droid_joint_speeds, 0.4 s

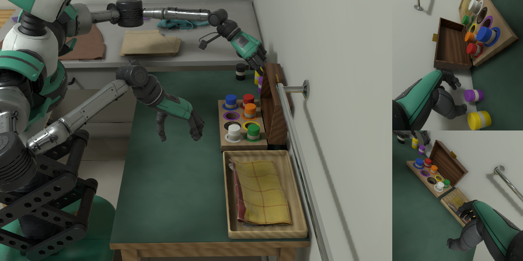R joints 106 80 -74 126 -101 71 -147, 506 -251 162, 0 -1 -100, 97 25 0, 63, tips 15 8 124, 21 86 125, 4 86 125, -13 87 122, -27 89 109. L joints 95 43 -74 68 88 -42 -56, 767 224 95, 54 16 -83, -41 91 -9, 45, tips 15 -17 124, 24 -77 125, 6 -77 125, -10 -40 66, -22 -39 59. Torso joints 132. Base. Camera 560 -1279 898, -1 82 -58, 100 -1 -2

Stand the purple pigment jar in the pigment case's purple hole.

[0.00, 0.00, 0.00, 0.00, 0.00, 0.00, 0.00, 0.35, 0.000, 0.000, 0.000, 0.000, 0.000, 0.000, 0.000, 0.000, 0.000, 0.000, 0.000, 0.000, 0.000, 0.000, 0.000, -0.04, -0.15, 0.04, -0.26, 0.06, 0.04, -0.19, 0.53, 0.000, 0.000, 0.000, 0.000, 0.000, 0.000, 0.000, 0.000, 0.000, 0.000, 0.000, 0.000, 0.000, 0.000, 0.000, 0.000, 0.000, 0.000, 0.000]
